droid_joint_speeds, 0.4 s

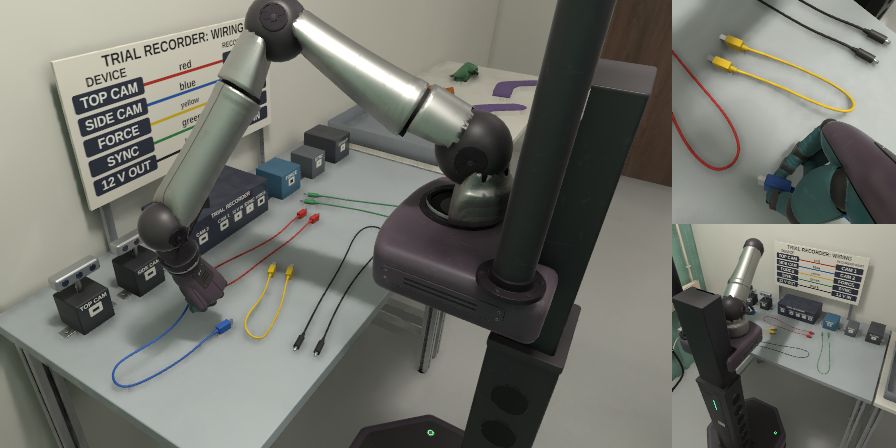R joints -14 65 34 91 -62 58 -111, 489 212 857, 65 -15 -75, -74 -36 -57, 2, tips 17 34 125, 17 58 126, 6 45 63, -10 43 56, -22 42 51. Torso joints 775. Base. Camera -123 731 1502, 42 -73 -54, -85 -52 3

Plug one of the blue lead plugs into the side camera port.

[0.11, -0.20, -0.18, 0.45, -0.83, -0.72, 0.35, 1.00, 0.000, 0.000, 0.000, 0.000, 0.000, 0.000, 0.000, 0.000, 0.000, 0.000, 0.000, 0.000, 0.000, 0.000, 0.000, 0.001, 0.000, 0.000, 0.000]
